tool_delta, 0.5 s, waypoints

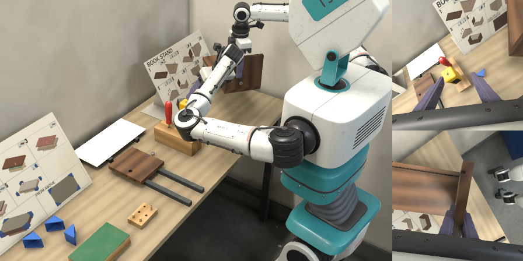R 171 884 1597, 0 100 0, 27 0 -96, 16. L 13 892 1435, -43 83 35, 83 21 52, 75. Base. Camera 1947, 0 59 81, 100 0 0

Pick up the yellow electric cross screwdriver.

R500500497503501500484 L497472509505492447500 B500500500
